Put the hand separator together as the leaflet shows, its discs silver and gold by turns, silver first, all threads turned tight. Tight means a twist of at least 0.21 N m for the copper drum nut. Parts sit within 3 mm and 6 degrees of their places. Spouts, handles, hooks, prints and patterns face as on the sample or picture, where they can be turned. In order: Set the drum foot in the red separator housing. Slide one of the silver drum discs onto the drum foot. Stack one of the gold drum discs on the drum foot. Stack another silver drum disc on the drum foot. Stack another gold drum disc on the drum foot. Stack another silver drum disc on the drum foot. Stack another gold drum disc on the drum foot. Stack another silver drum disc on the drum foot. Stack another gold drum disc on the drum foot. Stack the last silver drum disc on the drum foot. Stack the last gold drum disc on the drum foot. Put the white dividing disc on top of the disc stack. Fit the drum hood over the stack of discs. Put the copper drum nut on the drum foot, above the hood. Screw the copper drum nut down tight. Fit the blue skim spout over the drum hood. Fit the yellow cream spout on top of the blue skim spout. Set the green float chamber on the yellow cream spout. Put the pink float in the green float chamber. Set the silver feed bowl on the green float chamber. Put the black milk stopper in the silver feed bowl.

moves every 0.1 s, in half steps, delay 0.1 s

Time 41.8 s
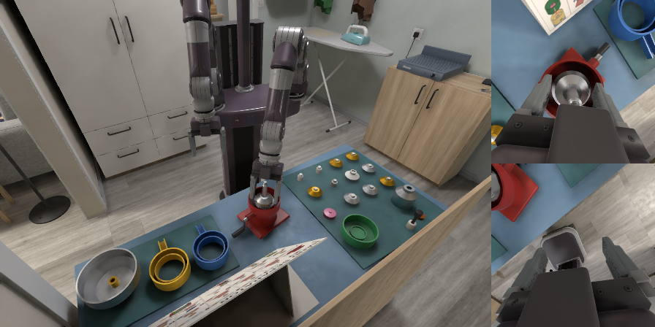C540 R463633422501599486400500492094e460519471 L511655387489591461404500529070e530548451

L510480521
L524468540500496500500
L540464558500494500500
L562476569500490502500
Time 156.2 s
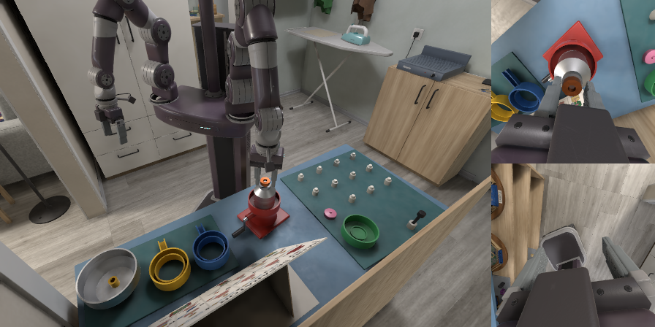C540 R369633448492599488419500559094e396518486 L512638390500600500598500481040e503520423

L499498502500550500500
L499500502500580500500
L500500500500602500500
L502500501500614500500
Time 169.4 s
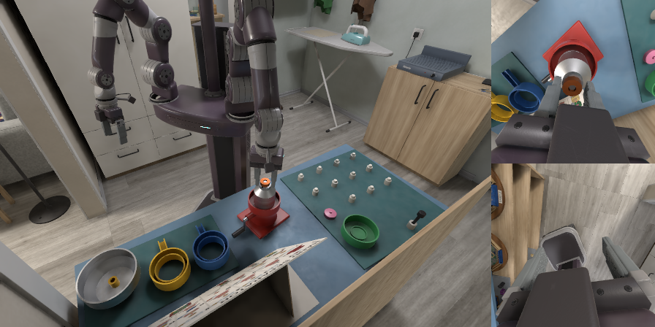C540 R369633448492599488419500559094e396518486 L512638390500600500598500481040e503521425

L499500502500524500480
L499500502500550500500
L499498502500580500500
L502498501500602500500
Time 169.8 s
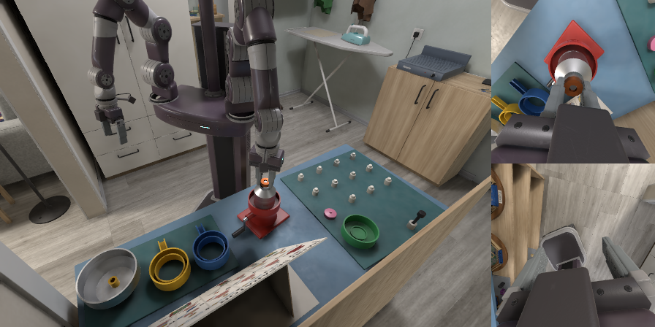C540 R369633448492599488419500559094e396518486 L511639390500600500587500451029e502522425

L502498501500614500500
L502498501499616497500
L502498501499616497500
L503498499499616497500
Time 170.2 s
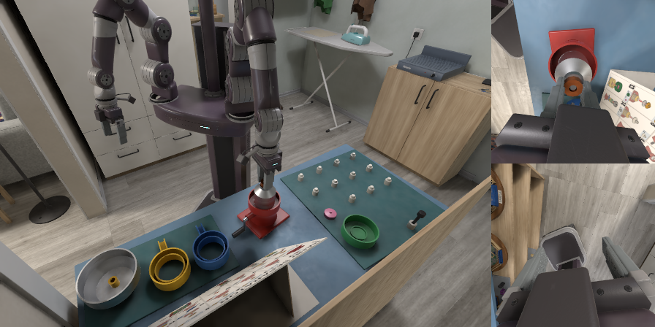C540 R369633448492599488419500559094e396518486 L511639390499600500524500403029e502522425

L503498499499616497500
L503498499499616497500
L504498498499616497500
L504498498499616497500
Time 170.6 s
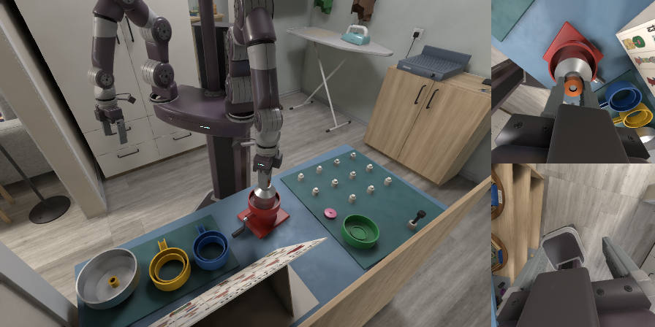C540 R369633448492599488419500559094e396518486 L511639390499600501445500417029e502522425

L504498498499616497500
L504498498498616499500
L504498498498616499500
L502498497499616497500
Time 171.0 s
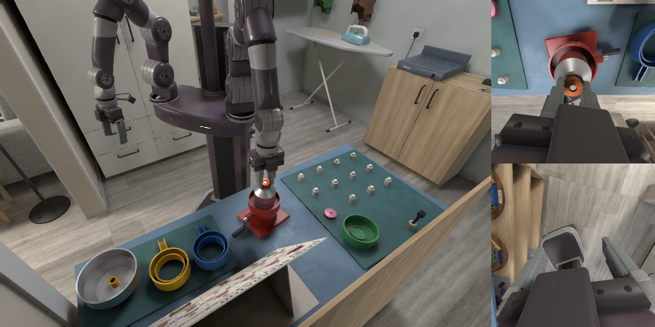C540 R369633448492599488419500559094e396518486 L511639390499600501400499495029e503522425

L502498497498616496500
L502498497498616496500
L502498497497616498500
L502498497498616499500
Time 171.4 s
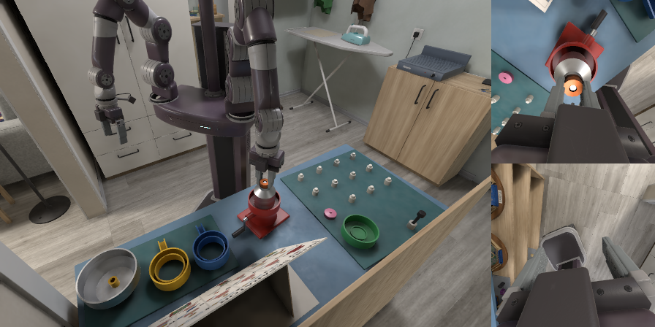C540 R369633448492599488419500559094e396518486 L511639390499600501422499563029e503522425

L501498498498616499500
L501498498497616498500
L501498498497616498500
L501498498497616498500
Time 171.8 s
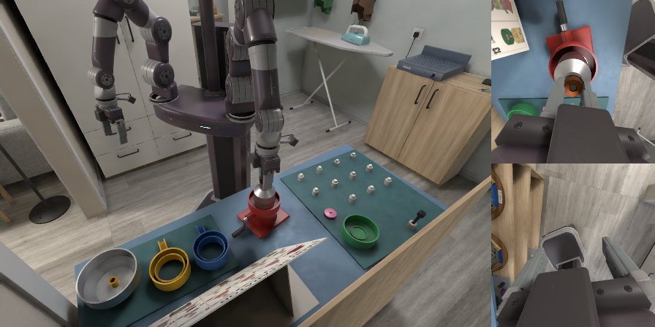C540 R369633448492599488419500559094e396518486 L511639390499600501493499600029e503522424

L501498498497616498500
L501498498497616498500
L501498498497616498500
L501498498498608499500
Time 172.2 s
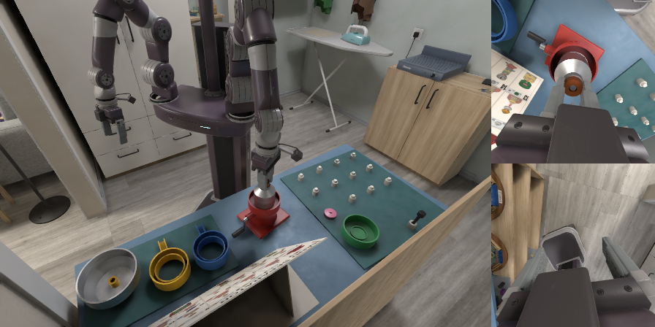C540 R369633448492599488419500559094e396518486 L511639390500600501576500565029e503522425

L501498498498570499500
hold
L500498500
L500498500498500499500
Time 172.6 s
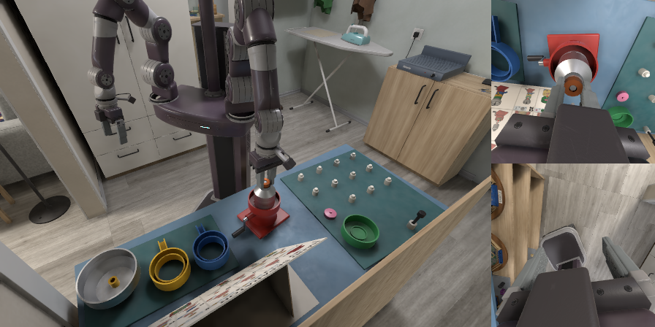C540 R369633448492599488419500559094e396518486 L511639390500600501588500548029e503522424

L500498500498496499511
L500498500498476499500
L500498500497452501500
L501498503499420502500
L501498503500396500500
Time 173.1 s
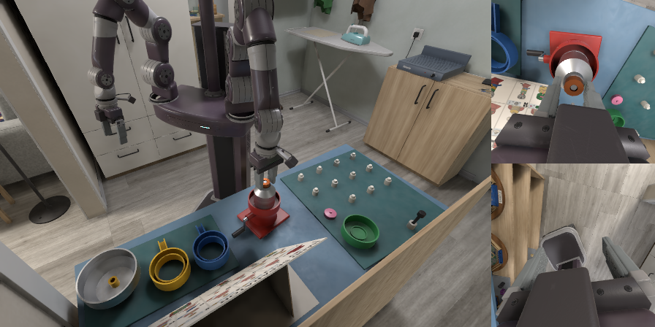C540 R369633448492599488419500559094e396518486 L512639389500600500574500567040e503522425

L499498502500386500500
L499500502500384500500
L499500502500384500500
L499498502500384500500
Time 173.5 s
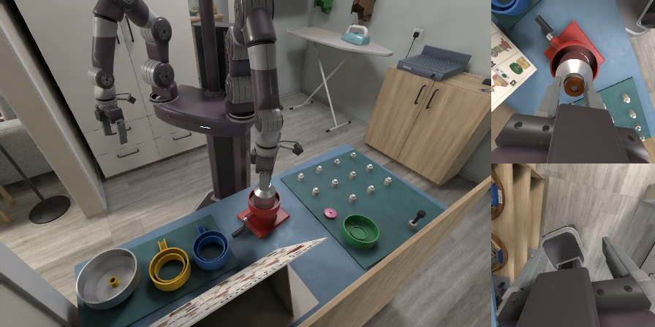C540 R369633448492599488419500559094e396518486 L512639390500600500503500600040e502522425

L499498502499384502500
L501498503499382502500
L502498501500382500500
L500498500500384500500
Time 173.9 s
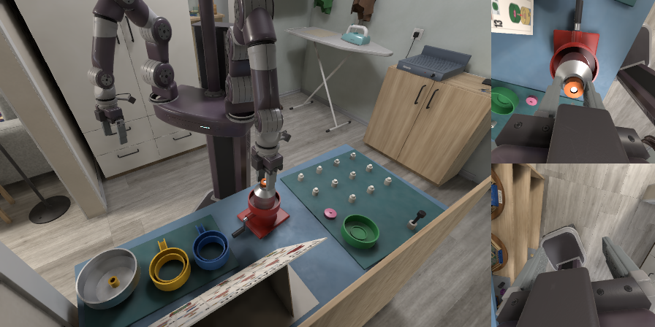C540 R369633448492599488419500559094e396518486 L512639390500600500427500569040e502522425

L499500502500384500500
L499500502499382502500
L499498502499384502500
L500498500499384502500
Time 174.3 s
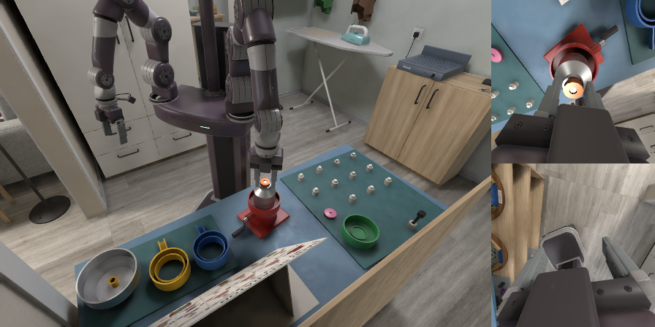C540 R369633448492599488419500559094e396518486 L511639390500600500400500492040e502522425

L499498502500384500500
L501498503500382500500
L501498503499382502500
L500498500499384502500
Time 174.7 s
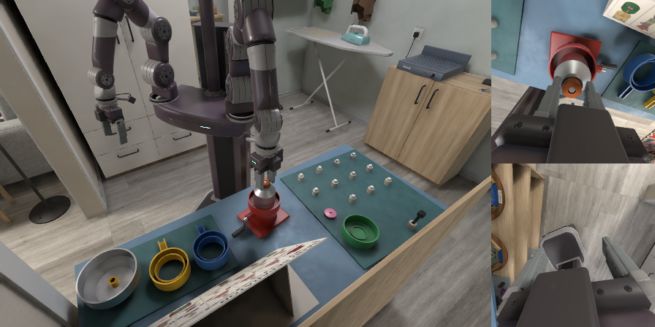C540 R369633448492599488419500559094e396518486 L512639390500600500439500421040e502522425

L499498502500384500500
L499500502500384500500
L499500502499384502500
L500498500499390502500
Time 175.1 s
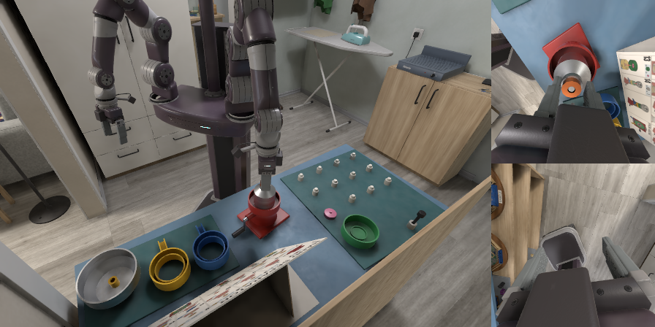C540 R369633448492599488419500559094e396518486 L511639390500600500518500402040e502522425

L500498500500430500500
L499498502500472500500
hold
L501498503
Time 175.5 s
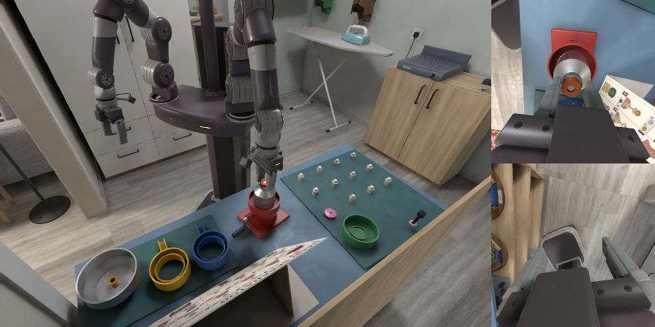C540 R369633448492599488419500559094e396518486 L511639390500600500557500418040e502522425

L501498503500506500480
L500500500500524500500
L500500500500548500500
L500500500498576499500
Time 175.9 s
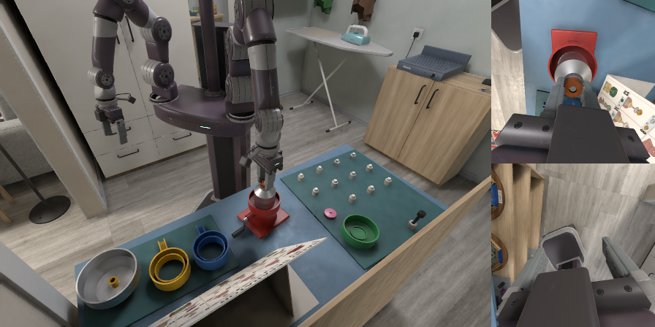C540 R369633448492599488419500559094e396518486 L511639390500600501542501409029e502522425

L500500500498598499500
L500500500499608497500
L503500499501610498500
L503500499500608500500
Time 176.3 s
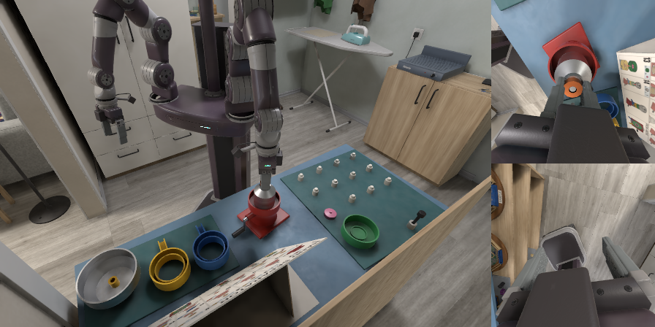C540 R369633448492599488419500559094e396518486 L511639390500600500471500404029e502522425

L501500498500608500500
L500500500499608497500
L500500500499610497500
L502500501498610499500
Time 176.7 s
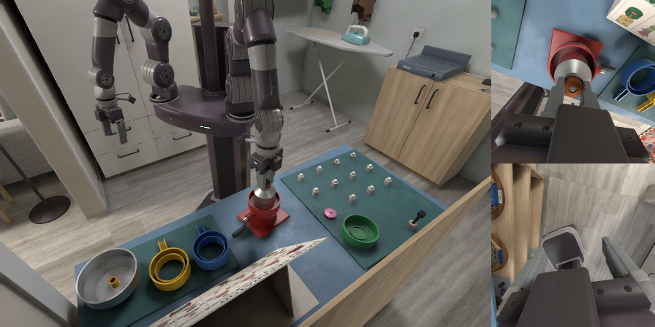C540 R369633448492599488419500559094e396518486 L511639390500600500412500452029e502522425

L502500501500610500500
L503500499499608497500
L503500499499608497500
L503500499499610497500
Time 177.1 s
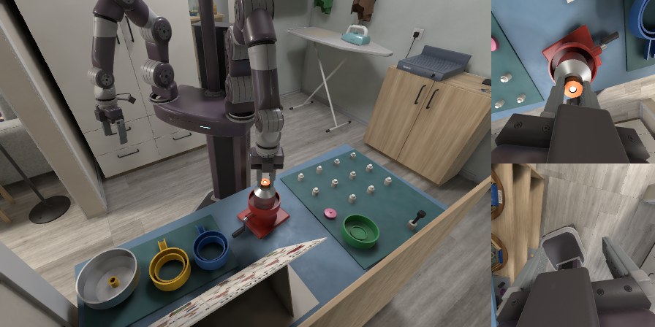C540 R369633448492599488419500559094e396518486 L511639390499600500404499528029e503522425

L503500499499610497500
L503500499498608496500
L503500499498602496500
L503500499498566496500
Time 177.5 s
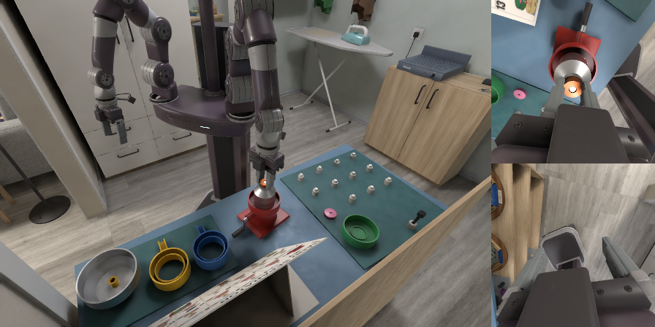C540 R369633448492599488419500559094e396518486 L511639390499600500443499582029e503522425

hold
L503498499499506497500
hold
hold
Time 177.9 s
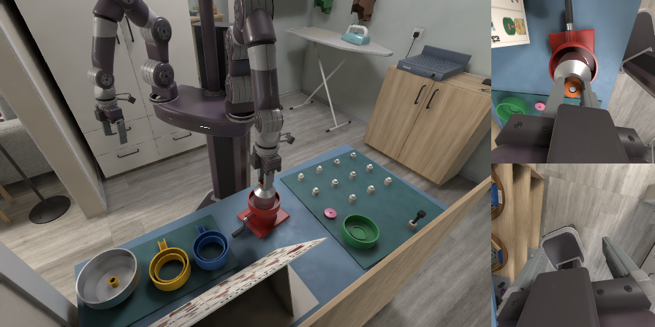C540 R369633448492599488419500559094e396518486 L511639390499600501460499592029e502522425

L501498498498514499500
L501498498498526499500
L501498498498522499500
hold
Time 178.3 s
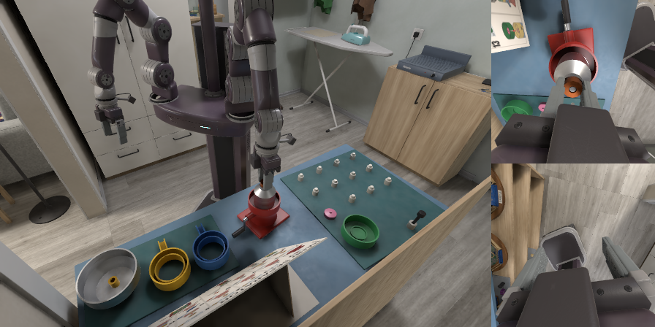C540 R369633448492599488419500559094e396518486 L511639390499600501470499595029e502522425

hold
L501498498498516499500
L501498498498526499500
L501498498498522499500
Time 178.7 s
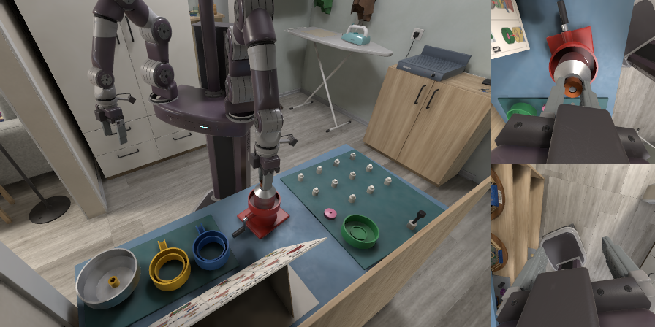C540 R369633448492599488419500559094e396518486 L511639390499600500479499598029e502522425

hold
L503498499498506499500
hold
hold
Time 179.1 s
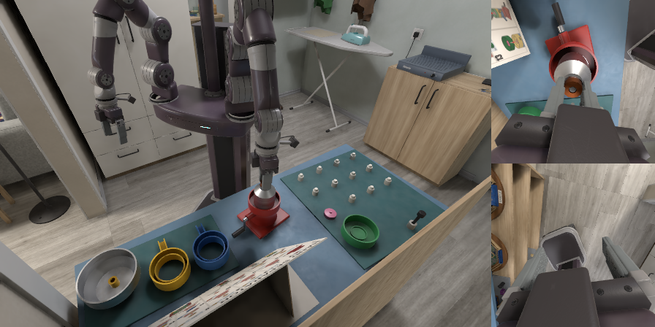C540 R369633448492599488419500559094e396518486 L511639390499600500482500598029e503522425

L501498498498488499500
L501498498498476499500
L501498498498480499500
L501498498498490499500
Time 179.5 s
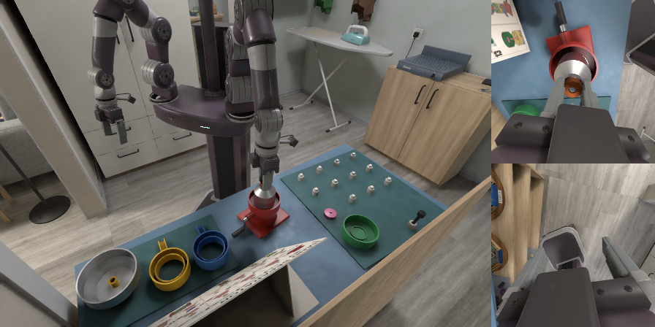C540 R369633448492599488419500559094e396518486 L511639390499600500472500596029e502522425

hold
hold
L503498499498498499511
hold
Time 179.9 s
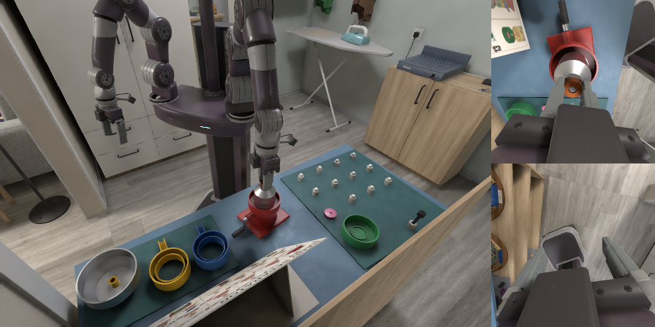C540 R369633448492599488419500559094e396518486 L511639390500600500471500596029e502522425

hold
L499500502500500500500
L499496502
L497486501
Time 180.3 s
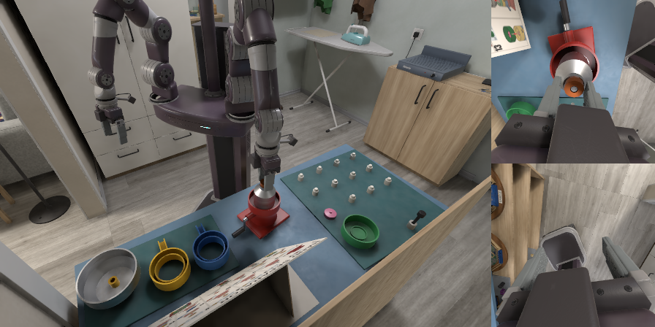C540 R369633448492599488419500559094e396518486 L512639390500600500470500595040e502522425

L492474498500498500500
L468470483500490500500
L443476467500480500500
L421498452500472500500
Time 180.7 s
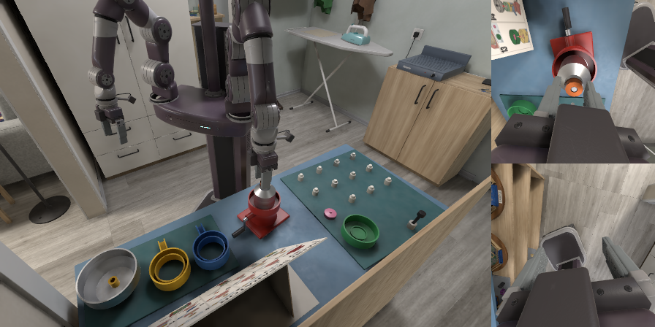C540 R369633448491599488419500559094e396518486 L504634385500600500461500592040e499520427

L409522445500466500500
L404534442499462502500
L403536444499460502500
L408532447499460502500
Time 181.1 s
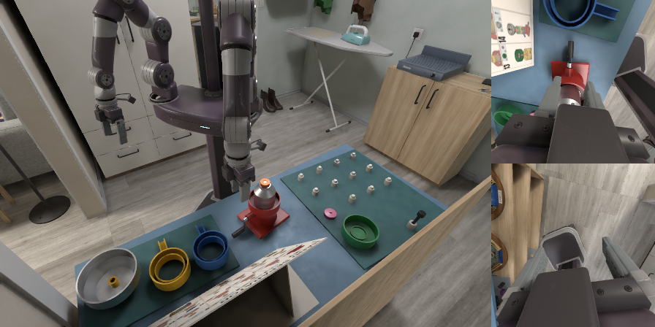C540 R369633448491599488419500559094e396518486 L485641373501600501438500579040e489527416

L412530449498460503500
L415530451498460503500
L419532453499460502500
L421536452499460502500
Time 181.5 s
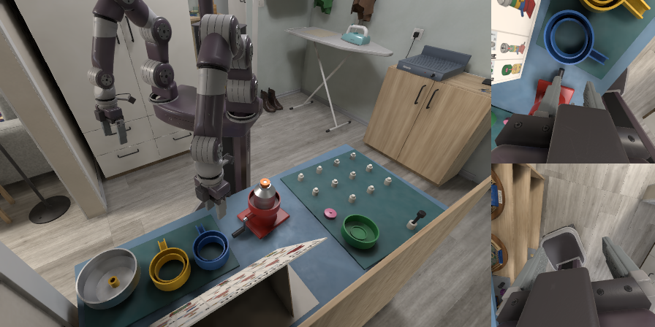C540 R369633448492599488419500559094e396518486 L470646364501600501421500561040e480536407

L427542455499460502500
L439560465498466503500
L456572476498476503500
L475564487497486501500
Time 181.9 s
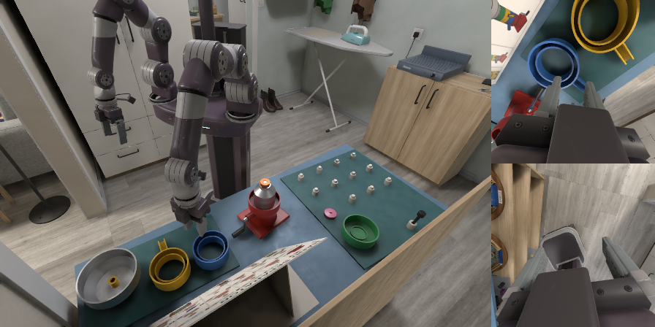C540 R368633448492599488419500559094e396518486 L457658356500600501409500541040e472548399

L491544495
L500522500
L502506501499500502500
hold
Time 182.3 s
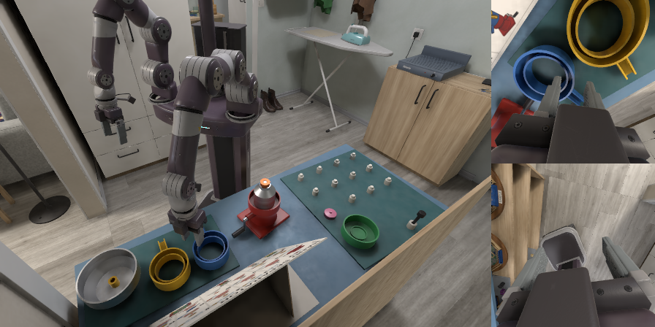C540 R369633448492599488419500559094e396518486 L456664355500600500408500538040e470553397

hold
L502510508500500500480
L504524516
L504534516
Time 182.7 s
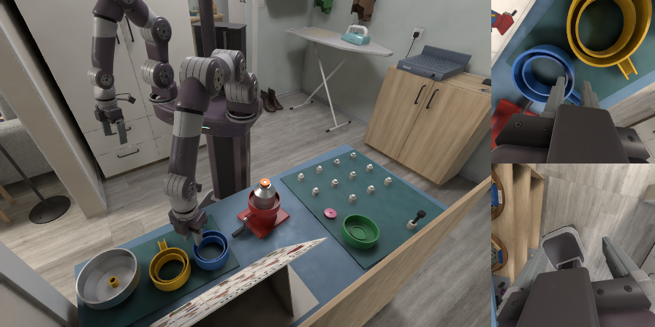C540 R369633448492599488419500559094e396518486 L456666357500600500408500538020e470554397

L504532509
L502520504
hold
hold
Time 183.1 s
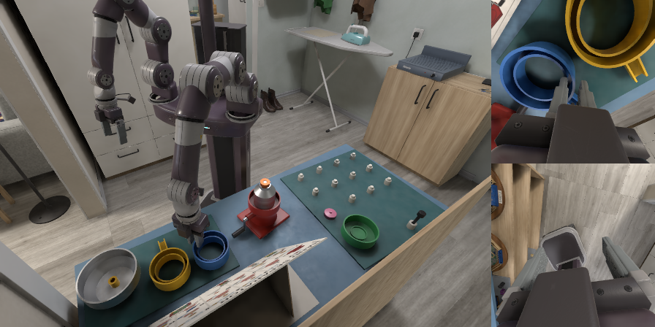C540 R369633448492599488419500559094e396518486 L456671358500600500408500538020e470557396

hold
hold
L499498502500500500480
hold
hold
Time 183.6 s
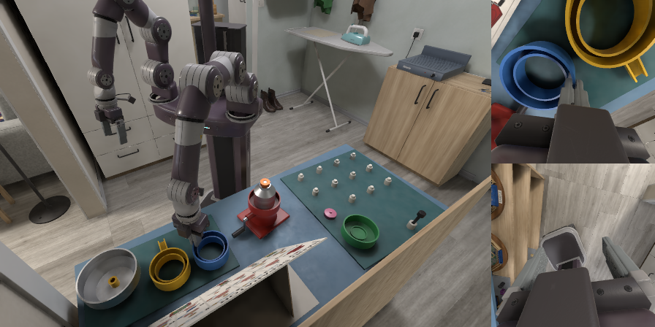C540 R369633448492599488419500559094e396518486 L456671358500600500408500538004e470557396

L502498501
L502496501
L502486501
L501472503
L504446505500502500500
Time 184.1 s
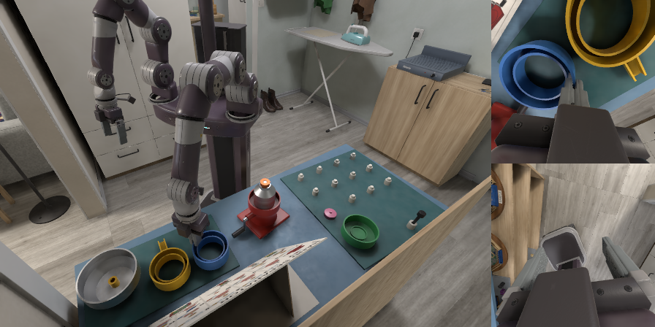C540 R369633448492599488419500559094e396518486 L456668358500600500408500538004e470555397

L508422510500504500500
L519404519500506500500
L530400528500510500500
L542404539501516498500
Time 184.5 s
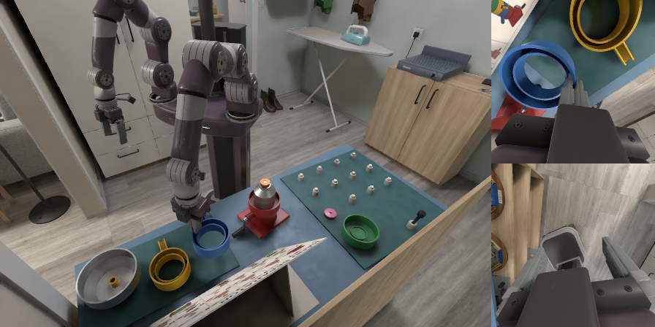C540 R369633448492599488419500559094e396518486 L461649362500600499410500544004e474541405

L553412548501520498500
L560422555501520498500
L566430561503522499500
L568434565503522499500
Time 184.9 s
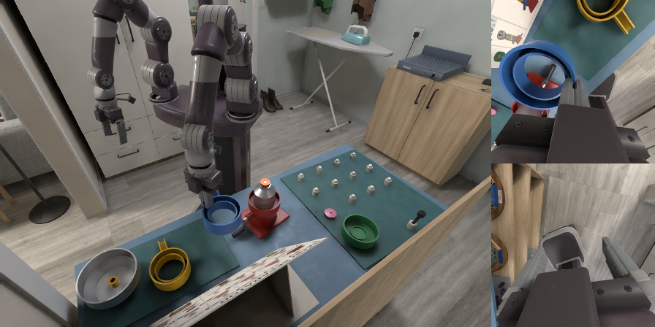C540 R369633448492599488419500559094e396518486 L473633373499600499418500557004e482526418

L568434565501520498500
L570434566501518498500
L570438566502518497500
L573448568502516497500
